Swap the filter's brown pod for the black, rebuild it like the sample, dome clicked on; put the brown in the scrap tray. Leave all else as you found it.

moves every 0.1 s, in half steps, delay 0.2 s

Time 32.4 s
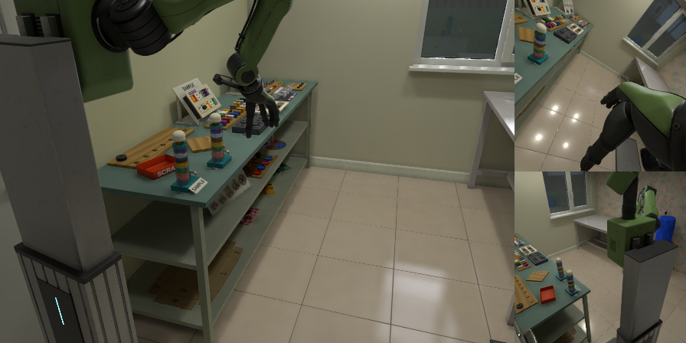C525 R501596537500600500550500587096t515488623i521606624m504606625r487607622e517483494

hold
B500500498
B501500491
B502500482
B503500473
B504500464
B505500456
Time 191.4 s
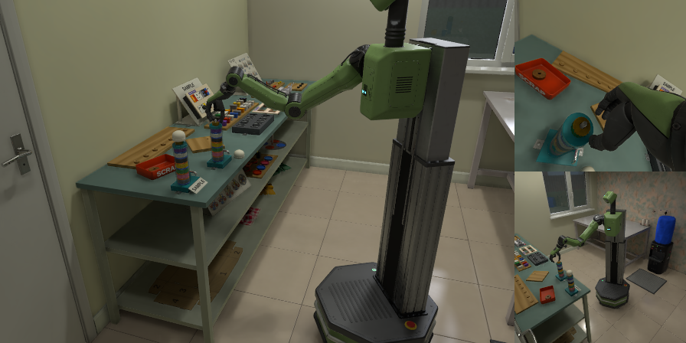C525 R452633682500600500416500555038t515520624i523573625m506573625r490540566e539616670

R493498485t515502501
Rt518503501
R497498488t521504501
R505496490t523499501i500508500m500509500
R518494487t525492501i500515500m500515500
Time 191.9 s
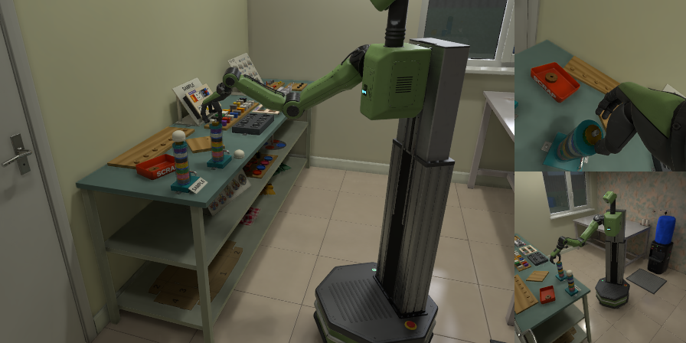C525 R449633677501600500412500548045t503514623i523574625m506574625r490540566e538615667

R522488489500504500500t520493499
R516478500t499493500
R510472508500504500500t489497500
R512476516500506500500t487499500
R519500524500512500500
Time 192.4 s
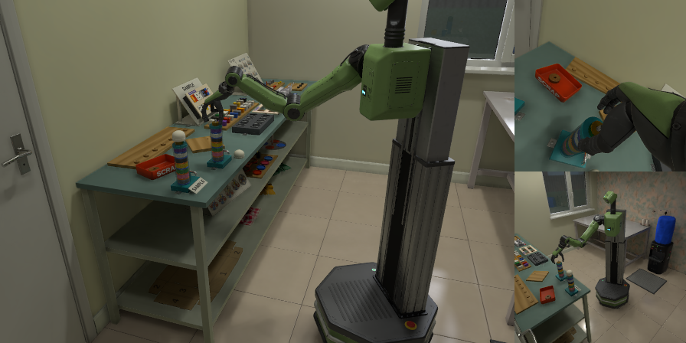C525 R452630674500600500413500549068t528505624i523588625m506588625r490540566e539617667

R528534535500518500500t497500500
R536562544500522500500
R540574548500524500500
R543580549500524500500
R543580551500524500500
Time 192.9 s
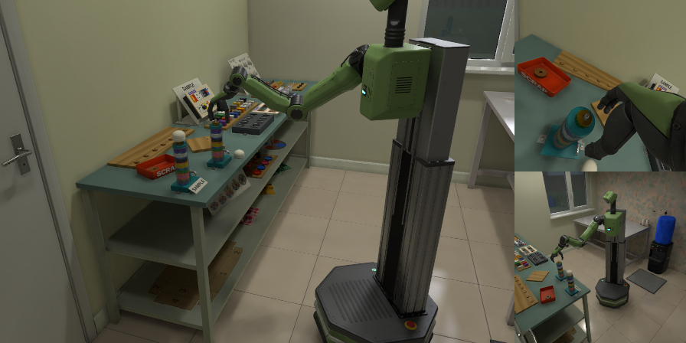C525 R459636684500600500421500561069t515504624i523589625m506589625r490540566e547623674

R544580553500526500500
R544578553500524500500
R544578550500522500500
R540576548500520500500
R532566537500514500500
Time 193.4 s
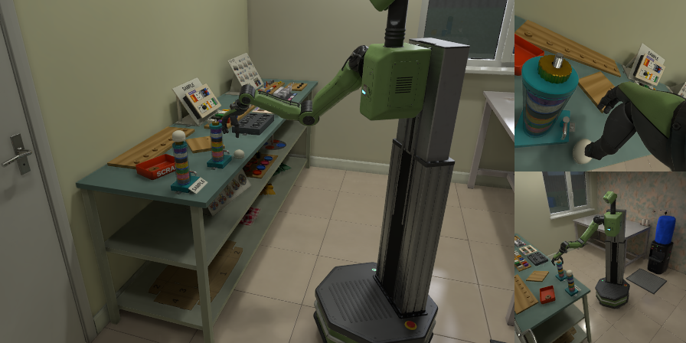C525 R470656696500600500435500576069t515505624i523589625m506589625r490540566e558628681

R517548520
R506528506
R503512501
hold
hold
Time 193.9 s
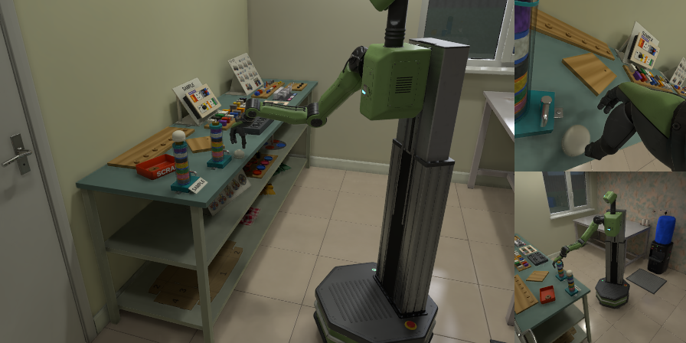C525 R476671704500600500443500582069t515505624i523589625m506589625r490540566e565632685

hold
R499500494500496500500
R500500484500492500500
R502500473500490500500
R503498466500488500500
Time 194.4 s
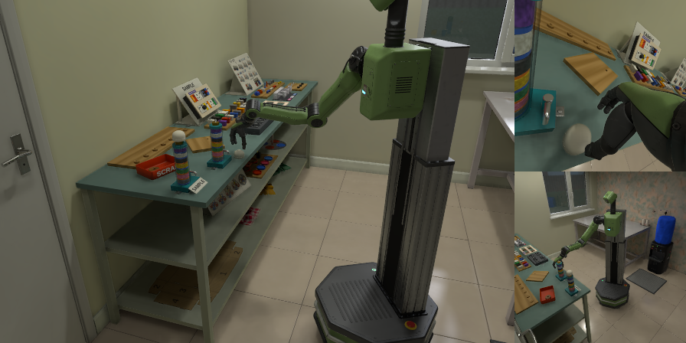C525 R476671703500600500441500581069t515505624i523589625m506589625r490540566e565632684

R500500469500488500500
R499500479500492500500
hold
R500500496
hold
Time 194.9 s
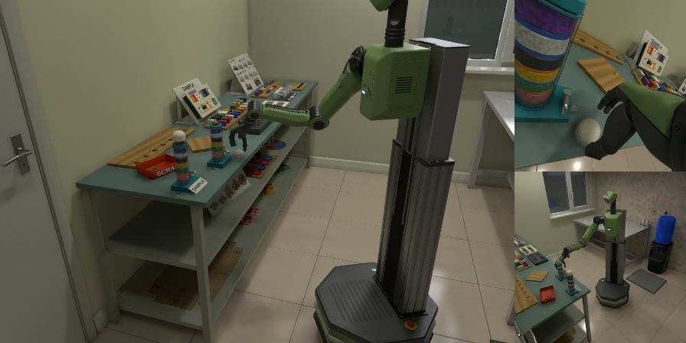C525 R477671696499600500435500576069t515505624i523589625m506589625r490540566e567634682

hold
R500508500500498500500t500504500i500495500m500496500
R500518500500496500500t500505500m500495500
R501532497500494500500i500495500m500495500
R501540497500492500500t500505500i500495500m500495500
R501536497500492500500t500504500i500495500m500495500
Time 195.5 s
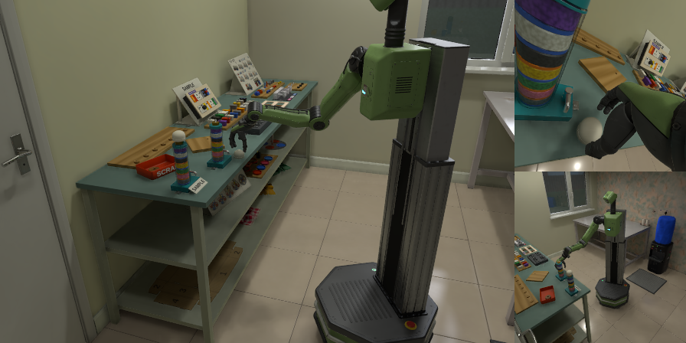C525 R477673696500600500434500575063t515507624i523585625m506586625r490540566e567634682

R500526500500494500500t500504500i500495500m500495500
R500514500t500504500i500495500m500495500
Rt499504500i500495500m500495500
Rt499504500i500495500m500495500
Rt500499500i501500500m500495500
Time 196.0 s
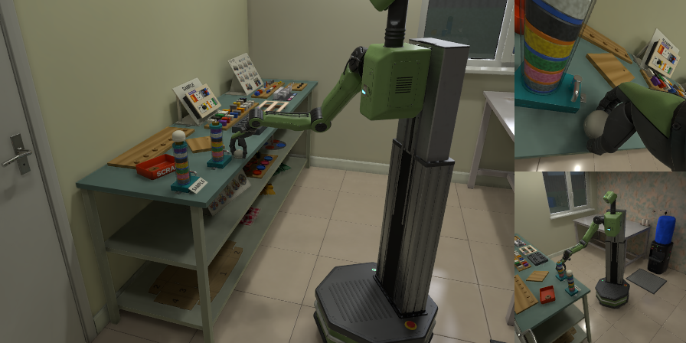C525 R477681696500600500430500571050t516513624i523578625m506579625r490540566e569636681

Rt501510499i500496500m500496499r500500499
Rt503530493i499487497m500488496r500500497
Rt504547483i498478494m500480492
Rt505548481i497476493m499477491r500500497
R500498500t505549480i497473492m499475490r500500497
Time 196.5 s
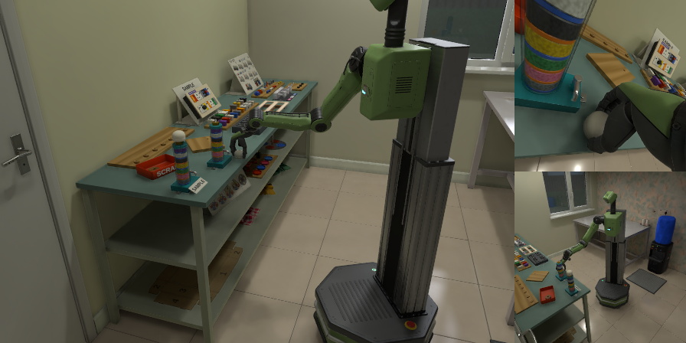C525 R477681696500600500430500571044t515516624i524575625m506575625r490540565e569636681

Rm499474490
R500496500r500500497
R500484500500502500500t505549479r500500497
R500466500500506500500
R499438498500510500500r500501497
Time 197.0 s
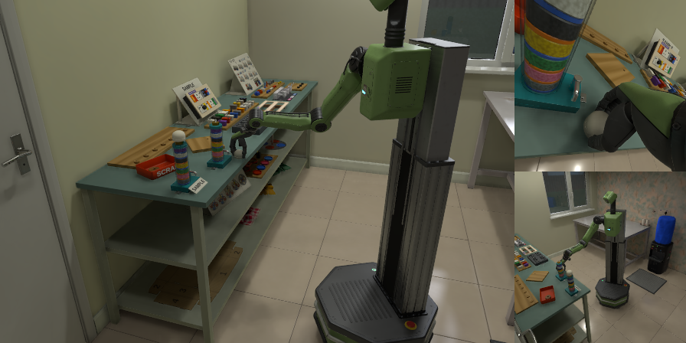C525 R477680696500600500430500571042t515517624i525574625m506574625r490540561e569636681

R498414497500514500500
R495400496500514500500
R492394495499512498500r500501499
R490394492
R486394488
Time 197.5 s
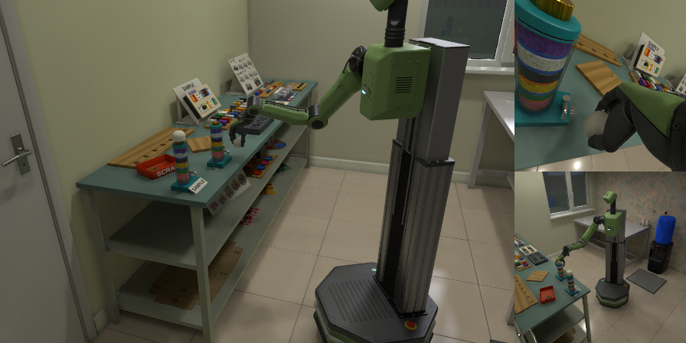C525 R476663695499600500436499577042t515517624i525574625m506574625r490541557e565632683

R480398482500494500500
R474402476500486500500
R463412466500478500500
R453424456500470500500
R443444448500466500500
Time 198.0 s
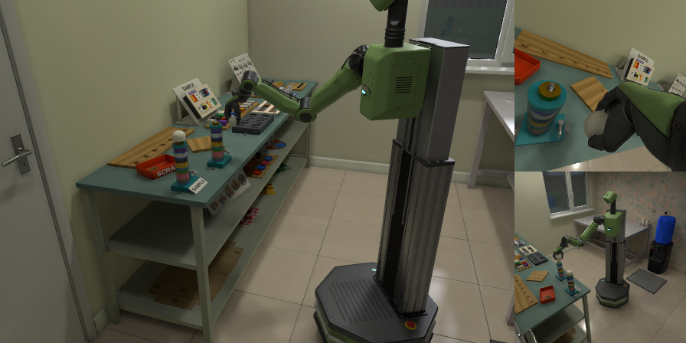C525 R472636691500600500435500576042t515517624i525574625m506574625r490542556e552624681

R438460444500466500500
R443476448500470500500
R453490456500476500500
R472508473501486502500
R487520487501494502500
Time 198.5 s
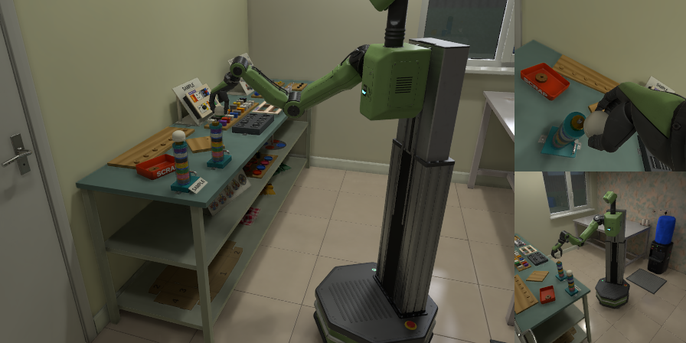C525 R456622677501600500415500553042t515517624i525574625m506574625r490542556e537614668

R497518495
hold
R499500498500500500500
hold
R500500500
